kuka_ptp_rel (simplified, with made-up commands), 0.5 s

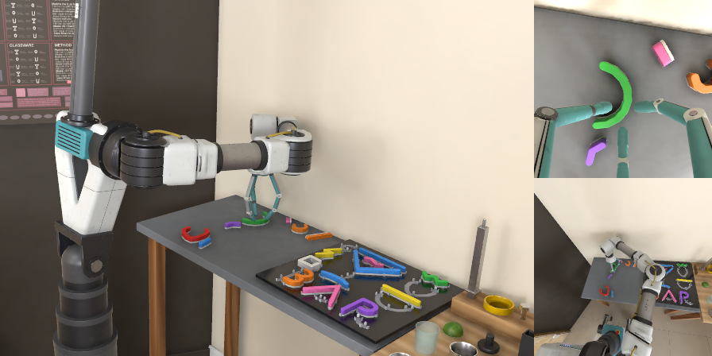R joints 93 20 -92 72 -92 86 -16, 621 -6 33, 0 0 -100, -37 -93 0, 36, tips 0 -25 200, 21 12 199, -21 12 199. Torso joints 265. Base. Camera -766 -1399 833, 67 66 -32, 71 -70 5

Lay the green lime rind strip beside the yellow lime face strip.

PTP_REL {A1 -0.89, A2 0.24, A3 -0.36, A4 0.00, A5 -0.60, A6 -0.91, A7 -0.16}
GRIP(18.0)
SET_thumb({thumb_x 0.0, thumb_y 7.9, thumb_z 0.0})
SET_index({index_x -5.2, index_y -3.7, index_z 0.0})
SET_middle({middle_x 6.2, middle_y -3.2, middle_z 0.0})
